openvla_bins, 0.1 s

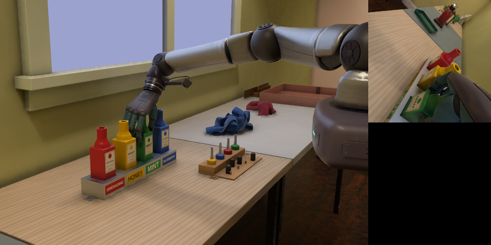R -123 42 1261, -9 95 29, -49 21 -85, 43, tips 15 15 124, 21 74 125, 4 74 125, -12 74 122, -28 70 109. Base. Camera 458, 1 -97 -24

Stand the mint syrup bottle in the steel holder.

128 128 128 128 128 128 125 128 126 128 128 130 128 128 130 128 128 130 128 128 130 128 128 128 128
